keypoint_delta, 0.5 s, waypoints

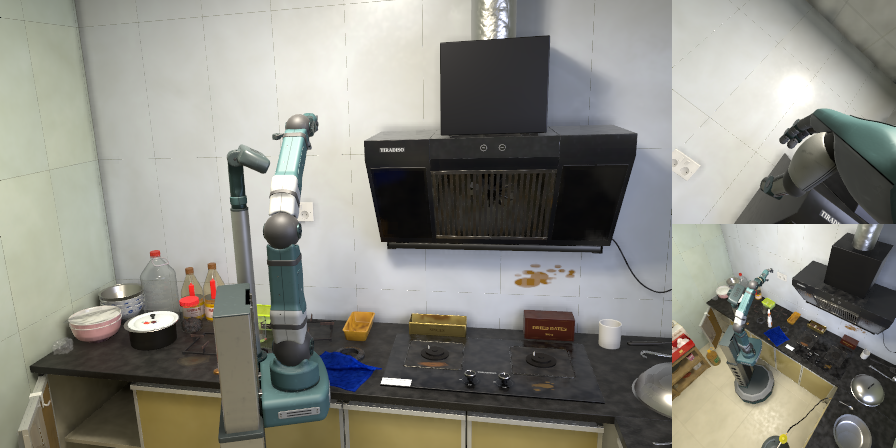R -93 164 1938, 9 67 74, 17 -74 65, 58, tips 16 13 125, 21 85 126, 4 88 125. Base. Camera 1041, -1 23 97, 100 5 0

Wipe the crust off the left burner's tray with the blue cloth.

R516621570499520461503529486t499494500i500501500m500498500 B500500500
